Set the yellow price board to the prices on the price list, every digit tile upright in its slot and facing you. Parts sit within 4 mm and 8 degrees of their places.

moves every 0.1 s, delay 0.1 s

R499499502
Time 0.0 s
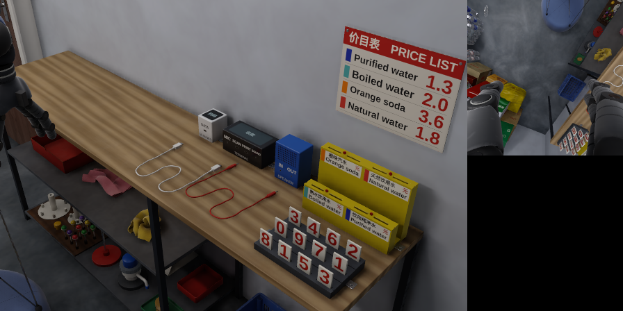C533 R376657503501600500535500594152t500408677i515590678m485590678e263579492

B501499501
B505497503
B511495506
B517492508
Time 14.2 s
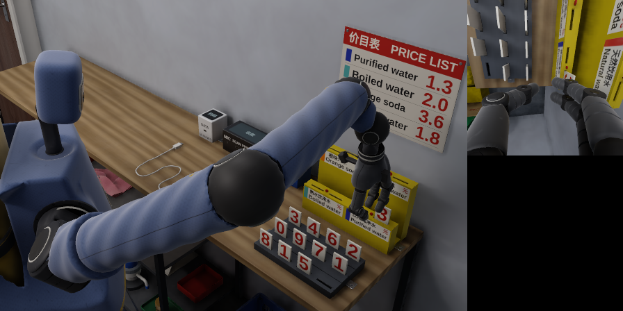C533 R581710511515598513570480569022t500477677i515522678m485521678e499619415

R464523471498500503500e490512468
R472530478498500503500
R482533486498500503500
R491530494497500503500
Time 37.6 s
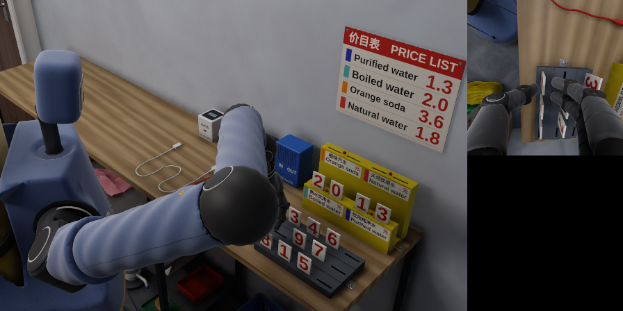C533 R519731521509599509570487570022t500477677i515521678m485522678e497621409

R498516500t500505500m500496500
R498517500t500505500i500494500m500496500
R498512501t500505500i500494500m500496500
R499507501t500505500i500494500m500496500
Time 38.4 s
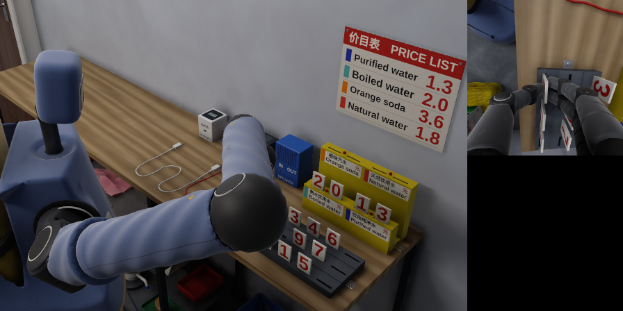C533 R518738521509599509570487570003t500487677i515511679m485513679e500625409

Rt500502499i500497499m500498499
R499498501t500512495i500489496m500493497
R499494501t500522490i500482492m500487494
R499482501t500528485i500478489m500480490e491492497
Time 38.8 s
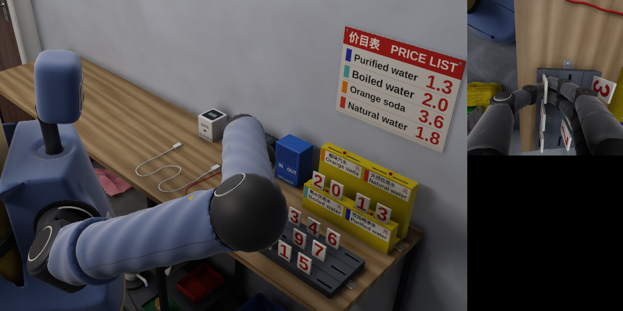C533 R518738521509599509570487570000t500488677i515510679m485511678e500625409

R499469501i500478489e485486496
R500455501e481483495
R503448501t500525486e480482496
R514447502e482482500
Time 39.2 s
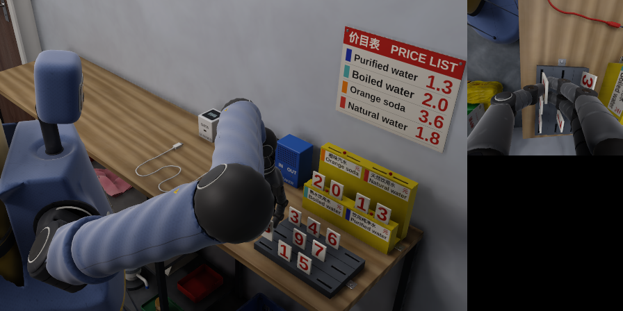C533 R519724521509599509570487570000t500489676i515510678m485511678e495619408

R525451504e487484506
R538462505499501501500e489481515
R548473506e491479523
R553479506499500500500e499485525
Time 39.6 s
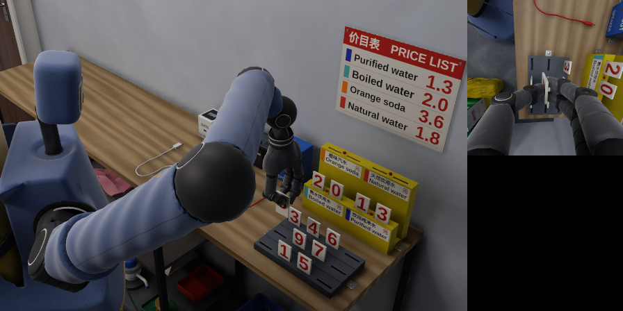C533 R534705523508599508571488570000t500489676i515510678m485511678e487608414

R555481506e507492525
R555483505e511496526
R554484505e512497529
R554483506e513498532
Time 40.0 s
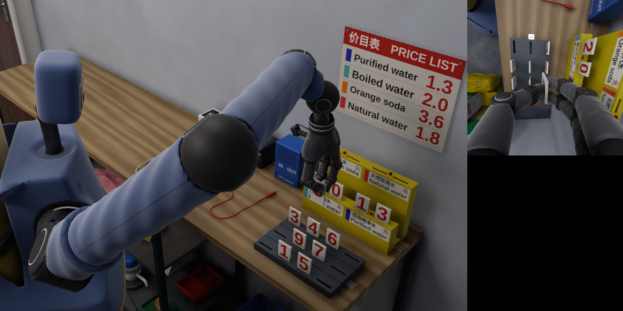C533 R557697524507599508571489570000t500489676i515510678m485511678e490605425

R555483507499500499500e514498536
R555483507e515499540
R555484507500501500500e515501543
R555484508e516503547
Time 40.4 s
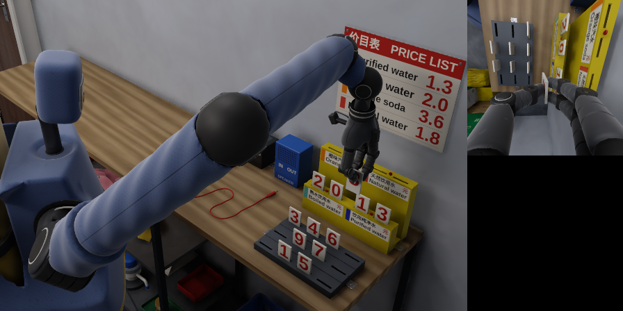C533 R578691527507599508571490570000t500489676i515510678m485511678e494604437

R555485510e517506553
R552489517e519510560
R547494522e519514563
R536500524499500499500e518516556
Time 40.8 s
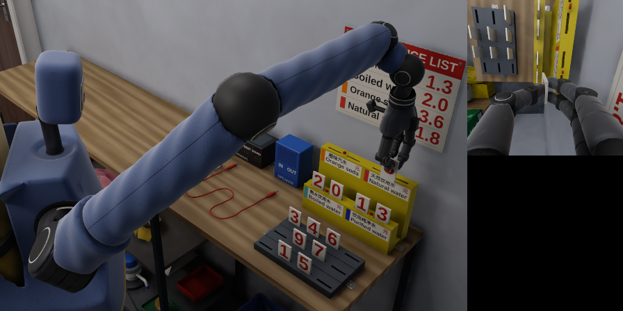C533 R600685532506599508571490570000t500489676i515510678m485511678e500606459

R523504521
R511506512
R503505504
R499504500
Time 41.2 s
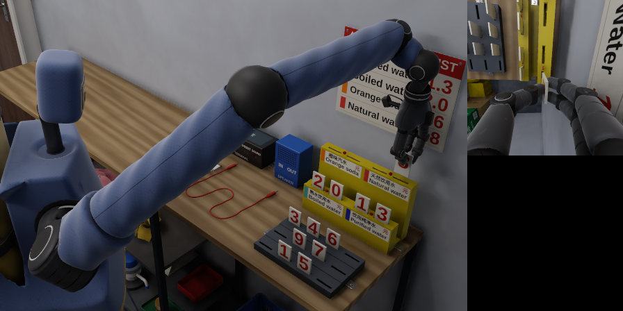C533 R610687538506600507571491570000t500489676i515510678m485511678e505610477

R499503501
hold
R498500502
R498499501
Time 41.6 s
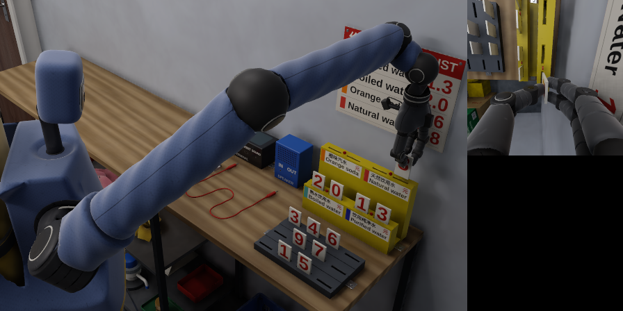C533 R610688539507600507571490570000t500489676i515510678m485511678e506611476

hold
hold
R498502499500501499500
R498504499501502498500
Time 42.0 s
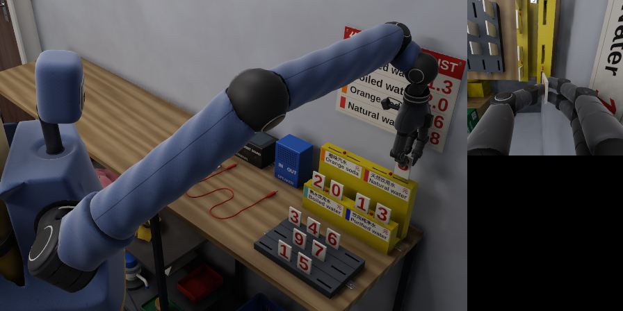C533 R610688538507599507571490570000t500489676i515510678m485511678e506611475

R498505499501501498500
R498506500
R498507501
R499508501
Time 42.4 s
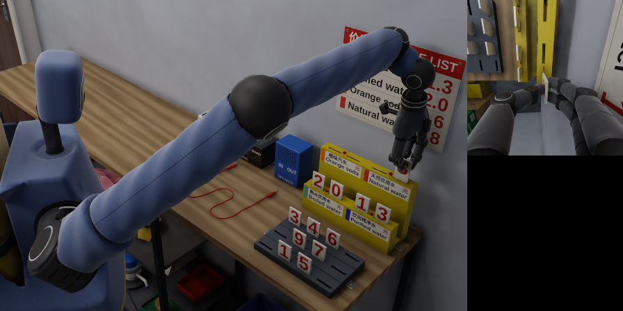C533 R609692538509599508572488569000t500489676i515510678m485511678e507612470

R499509501
R498508501
R498505501
hold
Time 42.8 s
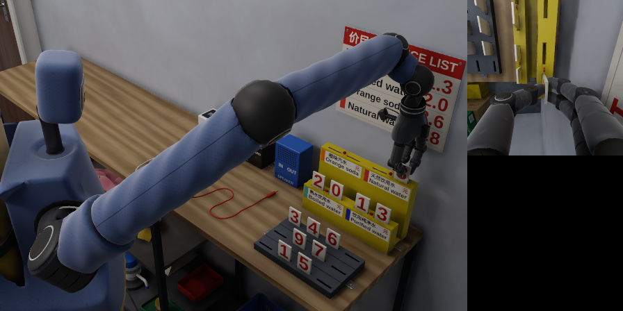C533 R609696538509599508572488569000t500489676i515510678m485511678e508614468

hold
R499499501
hold
Rt500513494i500488495m500490496
R499499500501500499500t500501500i500499500m500499500
Rt500499500i500501500m500501500
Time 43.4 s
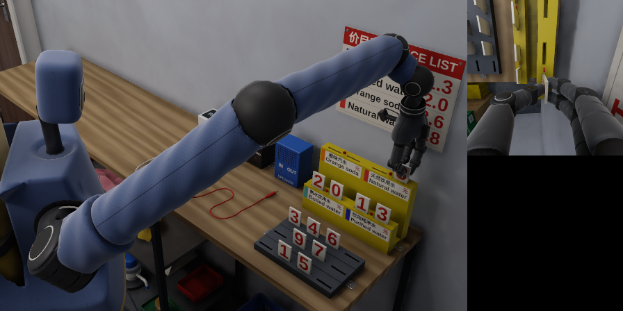C533 R609696538509599508572488569000t500489676i515510678m485511678e508614468

R498499500501500499500t500498500i500503500m500503500
R498498501501500499500t500497499i500503499m500503499
R498496501t500492500i500509500m500508500
R499487501t500490500i500510500m500509500
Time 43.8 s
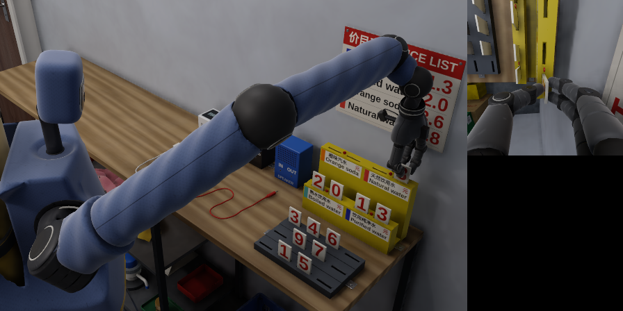C533 R609695538510599510572486568006t500486676i515513678m485514678e508614465

R498475502t500493500i500507500m500506500
R490468499
R476467494t500499500e483482493
R462478487e481482472
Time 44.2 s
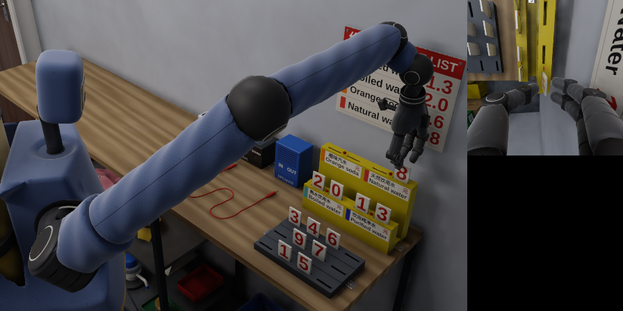C533 R607686537511599510572485568022t500477676i515522678m485521678e506611466

R451495483e484488454
R448510481e488496446
R447515482e489500447
R446515483499500501500e488503451
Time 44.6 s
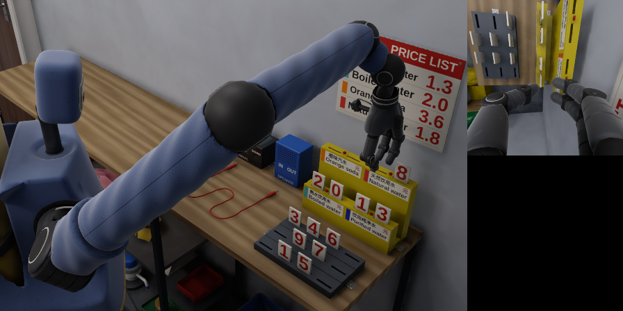C533 R588685530511599510571485568022t500477676i515522678m485521678e497604448

R445516483e488504454
R446515482e488505456
R446515482e488507458
R446516481499499502500e488509460
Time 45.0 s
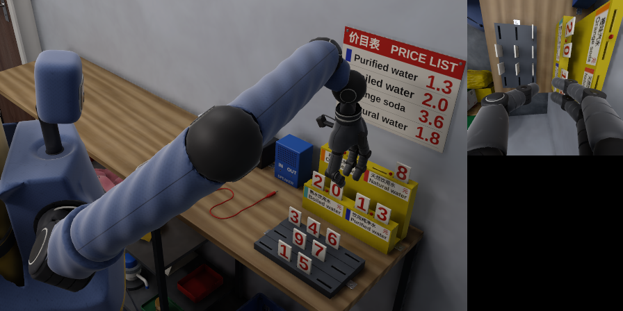C533 R566692522512599510572485568022t500477676i515522678m485521678e491605427

R447518482e488509462
R449522483e490511464
R451527484e492514466
R457534486e498518470
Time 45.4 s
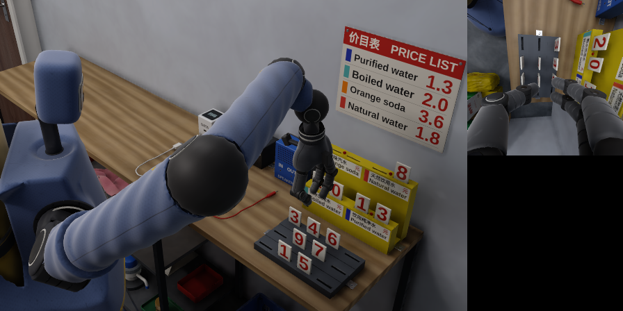C533 R544701515511599509571486569022t500477676i515522678m485521678e485608411

R464542488e504521475
R475547492499499501500e511522483
R485548496e515522490
R493542499e516520495
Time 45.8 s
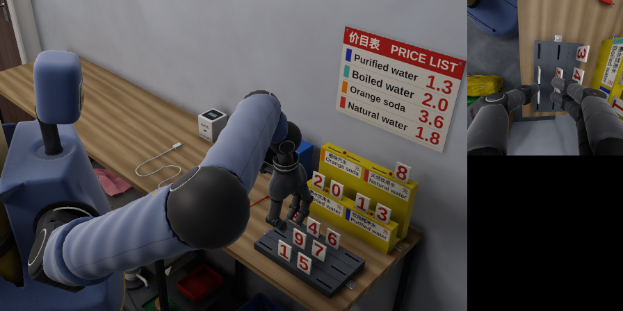C533 R531719510510599508571487570022t500477676i515522678m485521678e486615401

R496530500e513515497
R498517500e508510497
hold
hold
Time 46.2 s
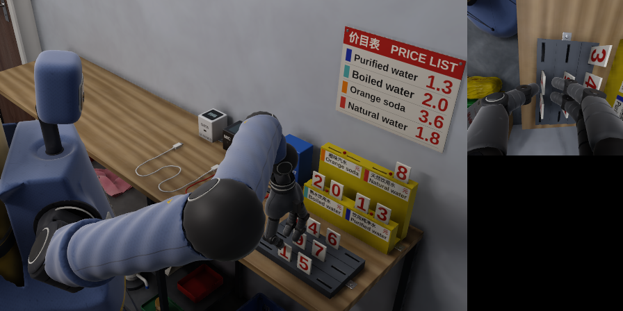C533 R530731509510599508571487570022t500477676i515522678m485521678e491620401

hold
R499499501
R499504501500499501500t500504501i500494500m500496501
R498512500
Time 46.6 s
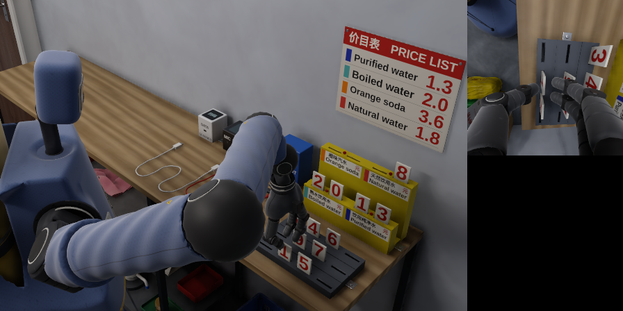C533 R530731509510599509571487570022t500477676i515521678m485521678e491621401

R498517500t500505500m500495500
R499515500t500506500i500494500m500494500
R499509501t500506500i500494500m500494500
R498504501t500506500i500494500m500494500
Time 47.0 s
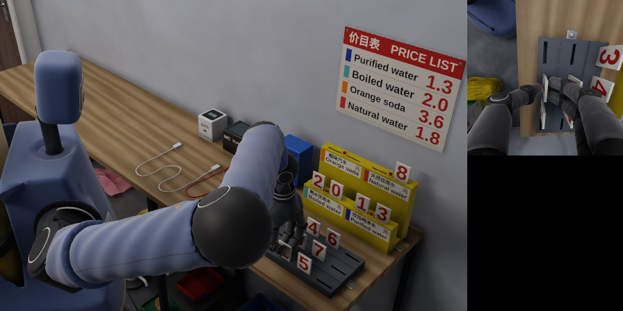C533 R530737509508599509570488570009t500484677i515514678m485515678e494624401

Rt500506500i500494500m500494500
R499499501t500501500i500499500m500494500
Rt500510495i500492496m500492496
Rt500520489i500484492m500486492
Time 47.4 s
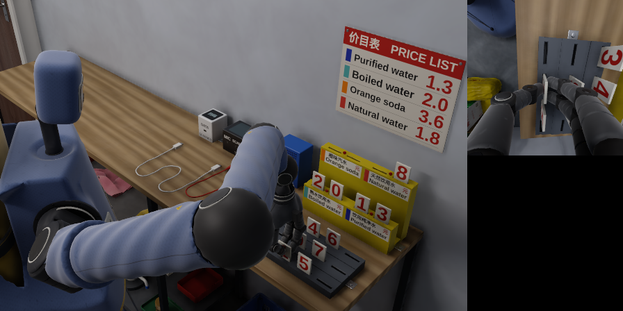C533 R530738509509599509570488570002t500487678i515511679m485511679e495625401

Rt500527484i500479489m500481489
R499497501t500526486
R499488501e495496497
R499476500e489491496
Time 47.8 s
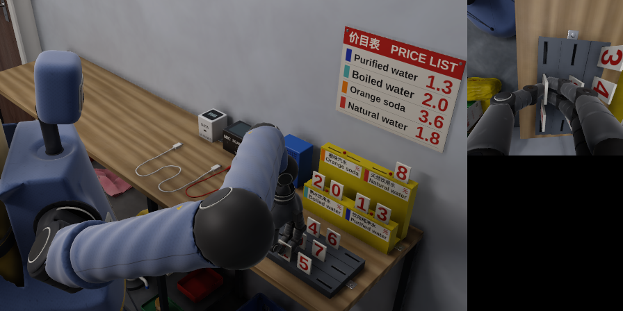C533 R530738509509599509570488570000t500489676i515510678m485510678e495625401

R499462501e484486496
R500452502e481482497
R506447505e483480503
R515447509e488480511
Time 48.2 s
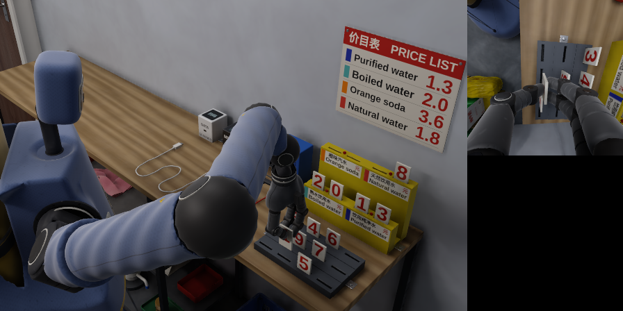C533 R530721510509599509570487570000t500489676i515510678m485510678e488619400

R527454516e497481521
R537465521e506484530
R543473525e512488537
R546477526e515491540
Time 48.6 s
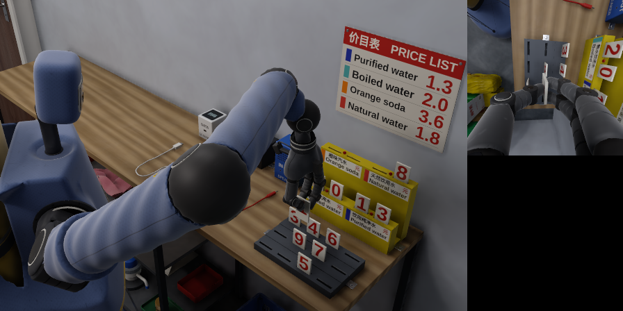C533 R543704516508599509570488570000t500489676i515510678m485510678e486610409

R546479525500501500500e515492542
R547479525500501500500e515493544
R547479526e515494547
R546479527e515495549
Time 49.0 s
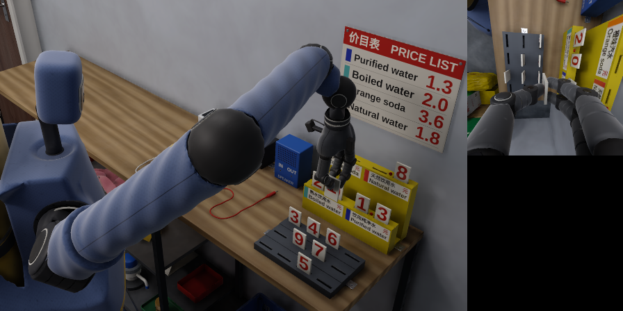C533 R566694528507599508571489570000t500489676i515510678m485510678e493605432

R546480527500500499500e515497551
R546481527e515500556
R545485529e516503560
R544490532499501499500e516508563
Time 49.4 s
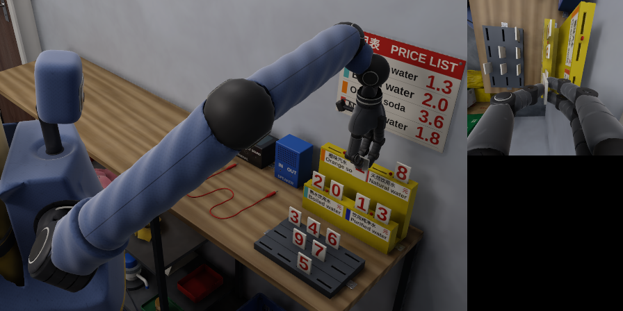C533 R583687537506599508571490570000t500489676i515510678m485510678e497604449

R537495531e515511558
R527501526e513513545
R516504516500500499500e510511527
R506505506
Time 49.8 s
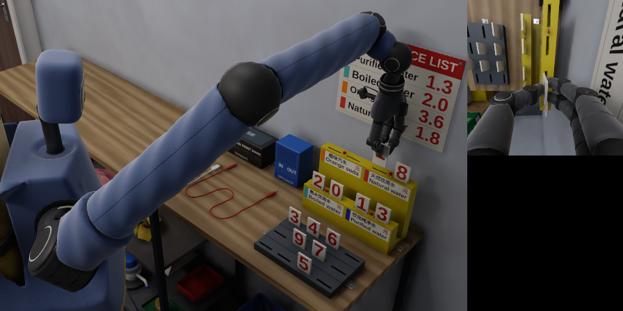C533 R597686549506600507571491569000t500489676i515510678m485510678e502607473

R500504501
R498503501
hold
R499501501
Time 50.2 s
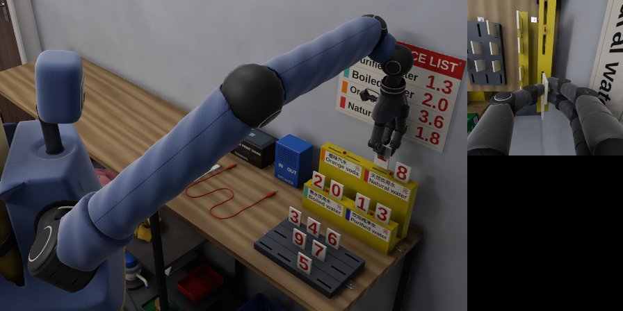C533 R598688550507600507571490570000t500489676i515510678m485510678e503609474

hold
hold
hold
hold
R499501501
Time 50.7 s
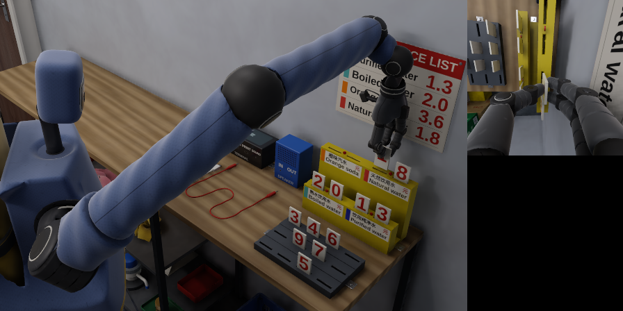C533 R598688549507599508571490569000t500489676i515510678m485510678e504609474

R499504500
R499507500
R498507500
R498508501
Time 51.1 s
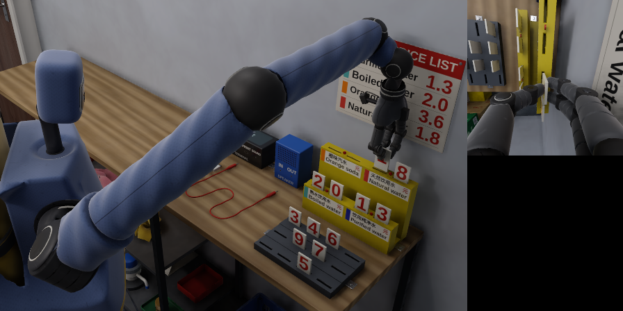C533 R599690549507599508571490569000t500489676i515510678m485510678e504610473

R498508501
R499509501
R499508501
R499505501
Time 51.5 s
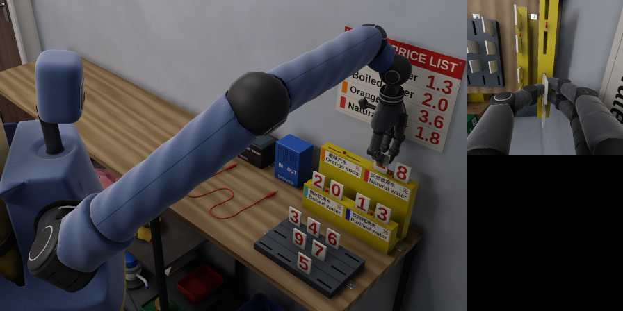C533 R598694549507599507571490569000t500489676i515510678m485510678e506611471

hold
hold
R498499501501500499500t500513494i500489495m500490496
Rt500499500i500499500m500499500
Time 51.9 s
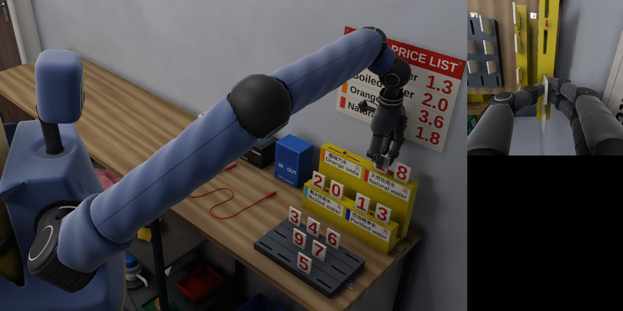C533 R598696549507599508571490569000t500489676i515510678m485510677e507612470

R499499500501500499500t500498500i500501500m500501500
R499499501501500499500t500498500i500503500m500503500
R499497501t500497500i500504500m500504500
R498493500t500492500i500509500m500508500
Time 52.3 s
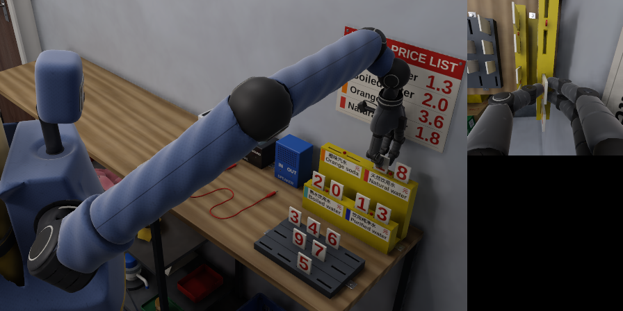C533 R598696549508599509571488569003t500486676i515512678m485512678e507612468

R498481501t500491500i500509500m500508500
R496471500t500494500e490489511
R486469491i500503500e486485496
R474479480e485486474
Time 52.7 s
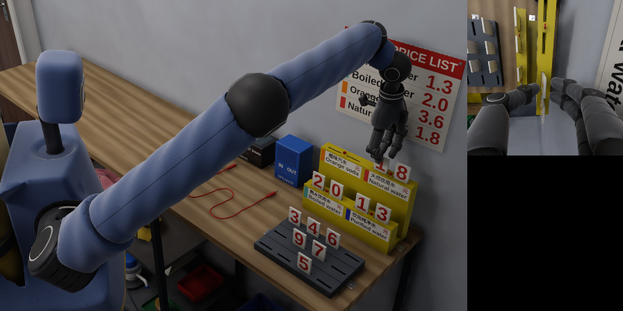C533 R598689549508599510571487569020t500478676i515521678m485520678e504609469

R465497470
R461515466
R461526466499500500500
R462529468e495509446
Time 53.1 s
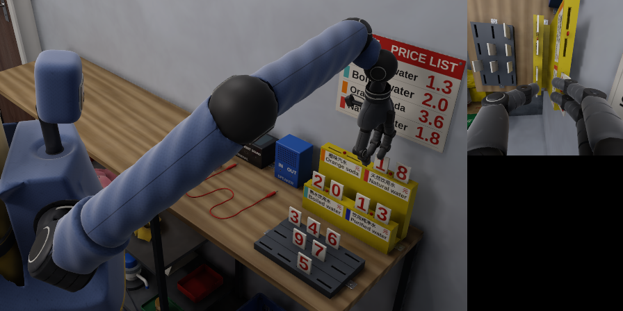C533 R585688538509599510571487569021t500477676i515521678m485521678e499605451

R463532472e495511451
R466536473e499515455
R472544477e504521461
R478549482500499501500e508524469
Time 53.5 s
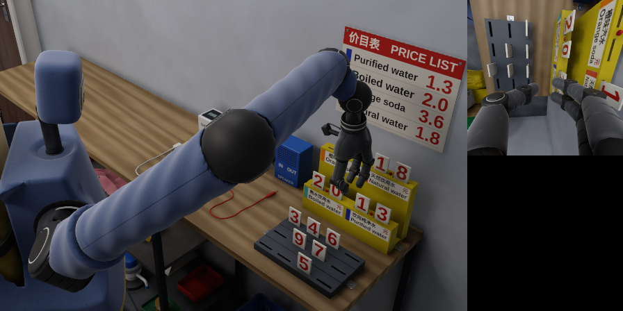C533 R571702525510599509571487569021t500477676i515521678m485521678e497609429

R485550489e513525480
R491547495e515523488
R496537499499500500500
R498524500
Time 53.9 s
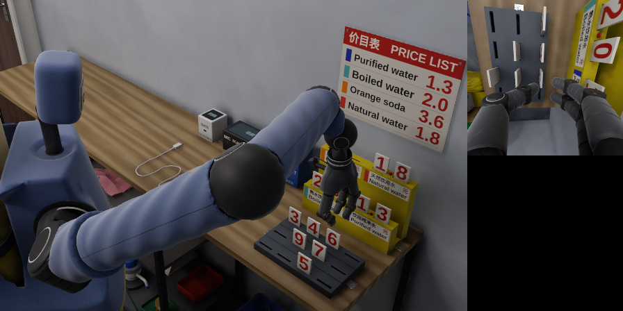C533 R564723520509599509571487570021t500477676i515521678m485521678e501618420

R499510501
hold
hold
hold
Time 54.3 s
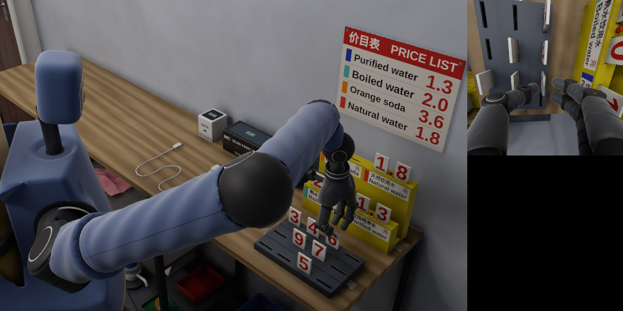C533 R564730520509599508571488570021t500477676i515521678m485521678e503621420

R499508500501500499500t500505500i500495500m500495500
R498517500
R498519499i500495500
R499513501t500505500i500495500m500495500
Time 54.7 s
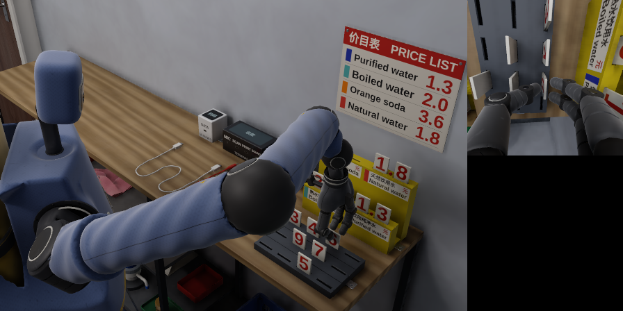C533 R564734519510599509570487570013t500482676i515518678m485517678e504624418

R499507501i500495500m500495500
R499502501t500504500i500495500m500495500
Rt500504500i500495500m500495500
R499499501t500504500i500495500m500495500
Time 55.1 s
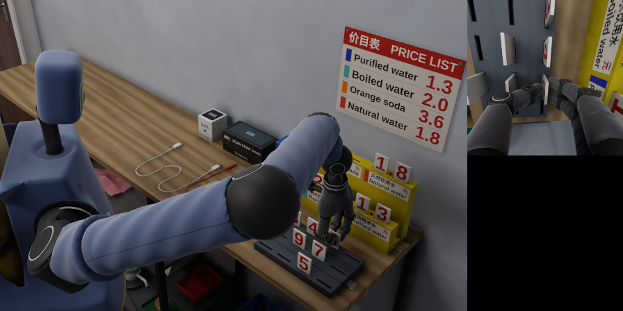C533 R564738519510599509571487570004t500486676i515512678m485512678e506626418

Rt500501500i500499500m500499500
Rt500510495i500492496m500493496
R499498501t500519490i500485493m500486493
R499495501t500525486i500480490m500480490e498497501
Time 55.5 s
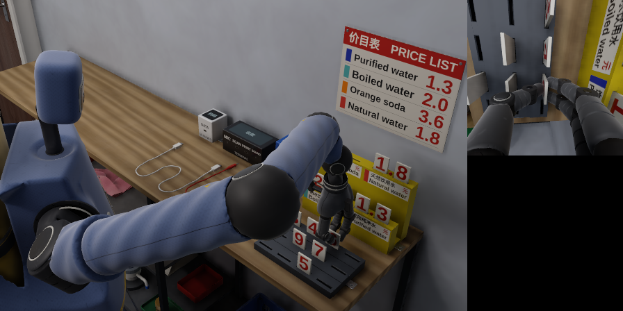C533 R564738519510599509571487570000t500488676i515510678m485511678e506626418

R498483501m500481491
R498470501t500524487
R498457502m500481491e488483502
R500449503e485478506
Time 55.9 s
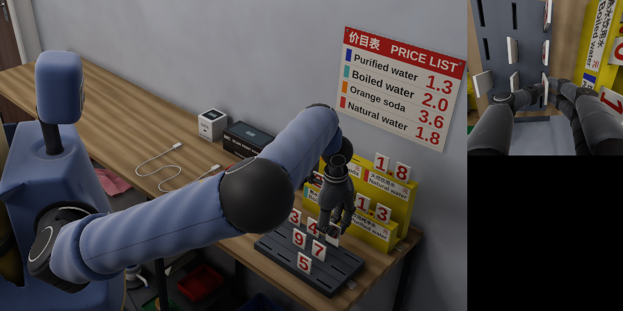C533 R564727519510599509570486570000t500489676i515510678m485510677e502621418

R501445510e486476514
R503447519e490478523
R506453530499500501500e497480535
R509459539e501482544
